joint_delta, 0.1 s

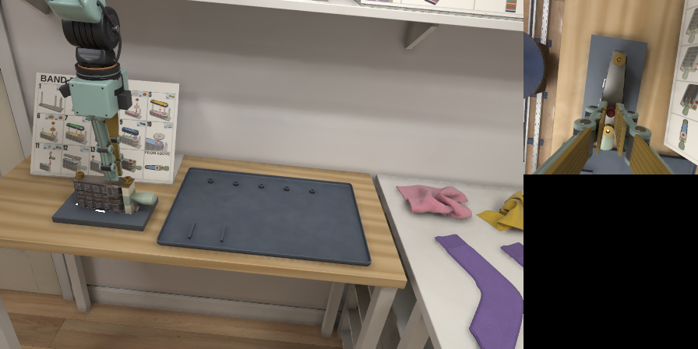R joints 1 27 114 0 39 89, 697 -14 134, 0 0 -100, 100 0 0, 14. Torso joints 23. Base. Camera -104 -395 644, 86 1 -52, 6 -100 8

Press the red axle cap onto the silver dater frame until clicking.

R500502502500496500494
